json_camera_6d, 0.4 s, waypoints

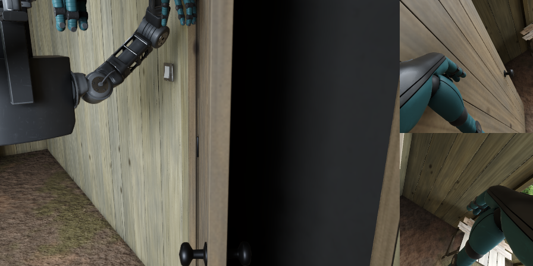R -221 -185 580, 0 96 27, 57 22 -79, 96, tips 15 -12 123, 21 106 124, 4 106 125, -13 107 122. L -75 -322 991, 0 96 27, -57 -22 79, 96, tips 15 12 123, 21 -106 124, 4 -106 125, -13 -107 122. Base. Camera 1501, 0 -96 -27
{"right": {"position": [-0.221, -0.185, 0.580], "rotation": [0.822, -0.149, 0.550, 0.570, 0.220, -0.792], "gripper": 0.096, "thumb": [0.015, -0.012, 0.123], "index": [0.021, 0.106, 0.124], "middle": [0.004, 0.106, 0.125], "ring": [-0.013, 0.107, 0.122]}, "left": {"position": [-0.075, -0.322, 0.991], "rotation": [-0.821, 0.149, -0.551, -0.571, -0.220, 0.791], "gripper": 0.096, "thumb": [0.015, 0.012, 0.123], "index": [0.021, -0.106, 0.124], "middle": [0.004, -0.106, 0.125], "ring": [-0.013, -0.107, 0.122]}, "base": [0.000, 0.000, 0.000]}

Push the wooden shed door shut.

{"right": {"position": [-0.221, -0.185, 0.580], "rotation": [0.822, -0.149, 0.550, 0.570, 0.220, -0.792], "gripper": 0.096, "thumb": [0.015, -0.012, 0.123], "index": [0.021, 0.106, 0.124], "middle": [0.004, 0.106, 0.125], "ring": [-0.013, 0.107, 0.122]}, "left": {"position": [-0.076, -0.313, 0.986], "rotation": [-0.826, 0.175, -0.536, -0.563, -0.202, 0.801], "gripper": 0.096, "thumb": [0.015, 0.012, 0.123], "index": [0.021, -0.106, 0.124], "middle": [0.004, -0.106, 0.125], "ring": [-0.013, -0.107, 0.122]}, "base": [0.000, 0.000, 0.000]}
